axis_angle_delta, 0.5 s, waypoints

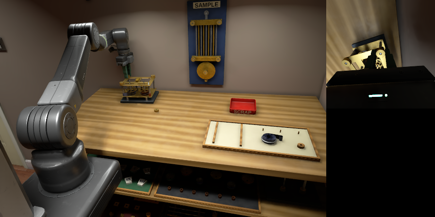R 816 115 122, 0 -1 -100, 99 -15 0, 22. Base. Camera -379 -474 592, 84 28 -47, 27 -96 -8

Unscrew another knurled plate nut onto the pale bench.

position: 0.0 0.0 0.0; rotation: 0.00 0.00 1.00 66.6; gripper: 0.0
base: 0.0 0.0 0.0
